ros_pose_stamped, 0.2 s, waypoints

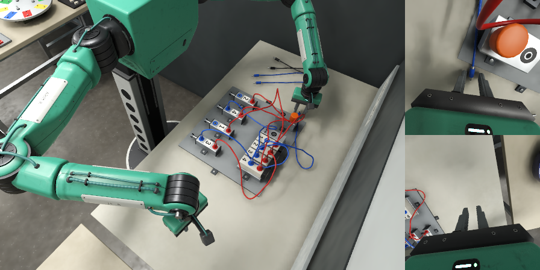R 566 -440 214, 1 1 -100, -12 -99 -1, 20. L 615 288 25, -1 1 -100, -97 -26 1, 29. Base. Camera 731 -589 956, -35 45 -82, 80 60 -1
right_pose: {position: {x: 0.5656, y: -0.4397, z: 0.2143}, orientation: {x: -0.998, y: 0.062, z: -0.006, w: 0.007}}
right_gripper: {position: 0.0195}
left_pose: {position: {x: 0.6151, y: 0.2878, z: 0.0250}, orientation: {x: -0.794, y: 0.608, z: 0.006, w: 0.001}}
left_gripper: {position: 0.0291}
base: {forward: 0.0000, left: 0.0000, turn_left: 0.000}

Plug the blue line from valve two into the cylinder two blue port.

right_pose: {position: {x: 0.5660, y: -0.4402, z: 0.2138}, orientation: {x: -0.998, y: 0.062, z: -0.006, w: 0.006}}
left_pose: {position: {x: 0.6165, y: 0.2875, z: 0.0105}, orientation: {x: -0.794, y: 0.608, z: 0.006, w: 0.001}}
base: {forward: 0.0000, left: -0.0001, turn_left: 0.000}
